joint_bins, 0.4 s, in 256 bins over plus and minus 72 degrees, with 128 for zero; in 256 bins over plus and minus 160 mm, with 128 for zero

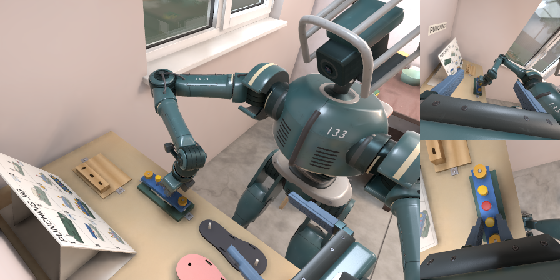R joints 85 49 -98 120 -107 100 154, 387 -245 79, 4 -35 -94, -99 -13 1, 29. L joints 72 31 -25 77 -54 89 -28, 497 123 443, -13 -98 -18, -96 8 27, 110. Torso joints 366. Base. Camera 722 197 782, -56 -51 -66, -73 68 9

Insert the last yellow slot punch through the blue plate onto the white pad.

135 128 135 130 138 136 128 159 128 128 128 128 128 128 128 255 128 128 128 128
